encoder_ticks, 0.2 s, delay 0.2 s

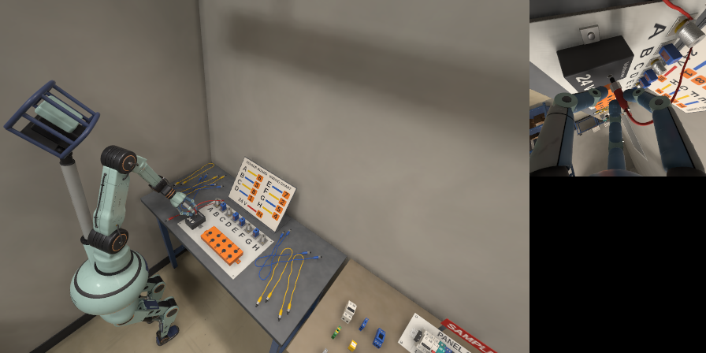R joints -29 14 133 -78 54 122, 393 18 93, 45 -60 -66, 71 -22 67, 18, tips 0 -25 147, 14 10 147, -8 0 145. Torso joints 262. Base. Camera -3 -929 1191, 55 54 -64, 74 -67 7
1715,2203,3566,1164,2660,3431,18,0,-25,147,14,10,147,-8,0,145,262,0,0,2048

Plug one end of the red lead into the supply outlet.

1723,2214,3569,1147,2653,3448,3,0,-24,147,3,5,142,2,1,140,262,0,0,2048
